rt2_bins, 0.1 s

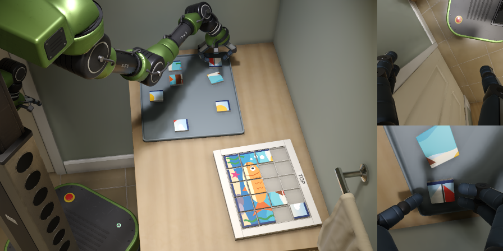R 709 -280 847, -1 0 -100, -51 86 0, 50, tips 0 -34 132, 12 33 133, -12 33 133. L 157 226 763, 21 1 -98, -98 -5 -21, 126, tips 0 75 145, 12 -74 147, -12 -74 147. Base. Camera -559 -908 2253, 53 31 -79, 51 -86 0

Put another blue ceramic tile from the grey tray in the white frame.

0 128 128 127 128 128 128 153 128 128 128 128 128 128 128 128 128 128 128 128 128 128 128 0 128 128 128 128 128 128 128 128 128 128 128 128
